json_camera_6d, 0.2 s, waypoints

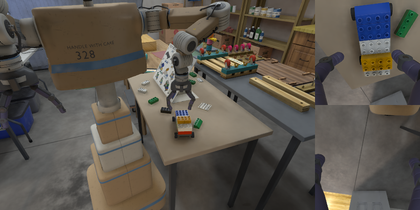R -360 32 519, 3 84 54, 89 -27 37, 126, tips 0 -74 146, 0 74 147. L 109 11 855, 3 84 54, 100 0 -6, 74, tips 0 45 146, 0 -45 147. Base. Camera 604, -3 -84 -54
{"right": {"position": [-0.360, 0.032, 0.519], "rotation": [-0.456, -0.471, 0.755, 0.890, -0.270, 0.369], "gripper": 0.126, "thumb": [0.000, -0.074, 0.146], "index": [0.000, 0.074, 0.147]}, "left": {"position": [0.109, 0.011, 0.855], "rotation": [0.056, -0.539, 0.840, 0.998, 0.004, -0.064], "gripper": 0.074, "thumb": [0.000, 0.045, 0.146], "index": [0.000, -0.045, 0.147]}, "base": [0.000, 0.000, 0.000]}

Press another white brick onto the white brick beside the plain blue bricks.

{"right": {"position": [-0.360, 0.032, 0.519], "rotation": [-0.456, -0.470, 0.756, 0.890, -0.271, 0.368], "gripper": 0.126, "thumb": [0.000, -0.074, 0.146], "index": [0.000, 0.074, 0.147]}, "left": {"position": [0.109, 0.011, 0.855], "rotation": [0.056, -0.539, 0.840, 0.998, 0.003, -0.064], "gripper": 0.074, "thumb": [0.000, 0.046, 0.146], "index": [0.000, -0.045, 0.147]}, "base": [0.007, -0.020, 0.083]}
